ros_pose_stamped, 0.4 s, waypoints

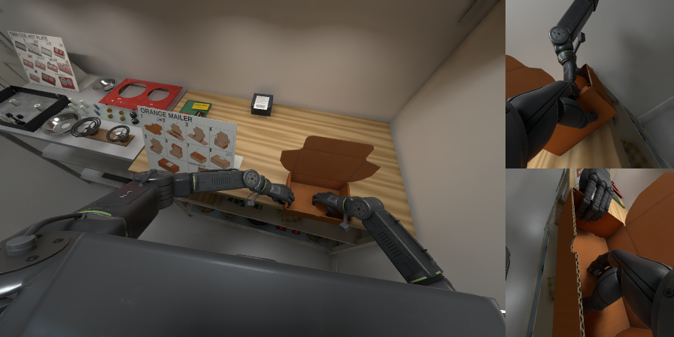R 391 -241 877, -2 -4 -100, 64 76 -5, 53, tips 13 7 105, 18 71 105, 3 73 105, -10 72 102, -23 74 92. L 385 -82 896, -2 -35 -94, 5 94 -35, 7, tips 14 -37 104, 18 -56 104, 4 -58 103, -10 -59 102, -23 -64 91. Base. Head 8 58. Camera 120 9 1565, 53 8 -85, 14 -99 0
right_pose: {position: {x: 0.3905, y: -0.2407, z: 0.8768}, orientation: {x: -0.342, y: -0.939, z: 0.023, w: 0.003}}
right_gripper: {position: 0.0526}
right_thumb: {thumb_x: 0.0129, thumb_y: 0.0067, thumb_z: 0.1047}
right_index: {index_x: 0.0177, index_y: 0.0709, index_z: 0.1051}
right_middle: {middle_x: 0.0035, middle_y: 0.0730, middle_z: 0.1050}
right_ring: {ring_x: -0.0103, ring_y: 0.0721, ring_z: 0.1019}
right_little: {little_x: -0.0232, little_y: 0.0740, little_z: 0.0920}
left_pose: {position: {x: 0.3854, y: -0.0825, z: 0.8962}, orientation: {x: -0.024, y: -0.984, z: 0.176, w: 0.004}}
left_gripper: {position: 0.0066}
left_thumb: {thumb_x: 0.0140, thumb_y: -0.0375, thumb_z: 0.1036}
left_index: {index_x: 0.0176, index_y: -0.0556, index_z: 0.1039}
left_middle: {middle_x: 0.0038, middle_y: -0.0577, middle_z: 0.1035}
left_ring: {ring_x: -0.0103, ring_y: -0.0586, ring_z: 0.1018}
left_little: {little_x: -0.0227, little_y: -0.0636, little_z: 0.0909}
base: {forward: 0.0000, left: 0.0000, turn_left: 0.000}
head: {pan: 0.143, tilt: 1.011}

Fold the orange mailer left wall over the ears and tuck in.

right_pose: {position: {x: 0.3901, y: -0.2396, z: 0.9033}, orientation: {x: -0.341, y: -0.940, z: 0.034, w: 0.010}}
right_gripper: {position: 0.0290}
right_thumb: {thumb_x: 0.0129, thumb_y: 0.0189, thumb_z: 0.1047}
right_index: {index_x: 0.0177, index_y: 0.0604, index_z: 0.1048}
right_middle: {middle_x: 0.0032, middle_y: 0.0629, middle_z: 0.1048}
right_ring: {ring_x: -0.0103, ring_y: 0.0624, ring_z: 0.1020}
right_little: {little_x: -0.0230, little_y: 0.0614, little_z: 0.0917}
left_pose: {position: {x: 0.3851, y: -0.0856, z: 0.8962}, orientation: {x: -0.014, y: -0.996, z: 0.085, w: 0.002}}
left_gripper: {position: 0.0000}
left_thumb: {thumb_x: 0.0205, thumb_y: -0.0763, thumb_z: 0.0735}
left_index: {index_x: 0.0171, index_y: -0.0435, index_z: 0.1000}
left_middle: {middle_x: 0.0038, middle_y: -0.0564, middle_z: 0.1024}
left_ring: {ring_x: -0.0103, ring_y: -0.0594, ring_z: 0.1014}
left_little: {little_x: -0.0232, little_y: -0.0593, little_z: 0.0921}
base: {forward: -0.0002, left: 0.0000, turn_left: 0.000}
